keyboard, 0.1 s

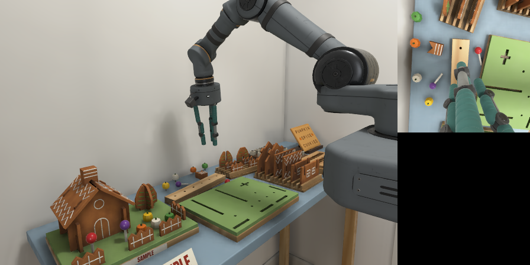R 34 211 930, 7 99 14, 99 -8 10, 34. Base. Camera 381, -1 19 98, 100 4 0

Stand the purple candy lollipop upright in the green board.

> a19 f15 s2 i1 e4 x4
